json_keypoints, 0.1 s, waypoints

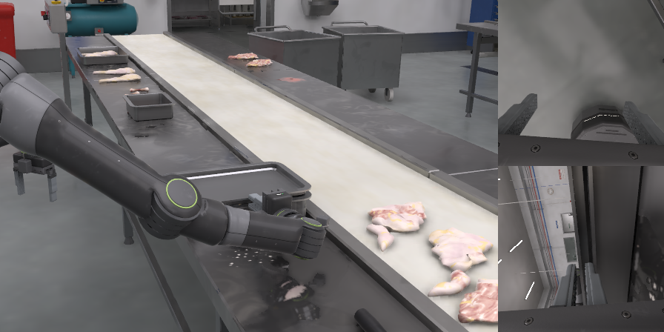R 535 -510 927, 60 80 0, 0 1 -100, 11. L 641 234 782, 0 0 -100, 0 -100 0, 110. Camera -651 -1046 1455, 86 40 -32, 42 -91 1
{"right": {"points": [462.6, -606.2, 926.4, 534.9, -510.5, 942.3, 534.9, -510.3, 911.6]}, "left": {"points": [641.3, 234.0, 902.1, 641.0, 169.2, 782.0, 641.0, 299.2, 782.2]}}

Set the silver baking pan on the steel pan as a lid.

{"right": {"points": [437.7, -635.7, 945.6, 509.9, -540.1, 981.5, 510.0, -539.8, 910.7]}, "left": {"points": [641.0, 234.0, 902.2, 640.9, 169.2, 782.1, 640.9, 299.2, 782.2]}}
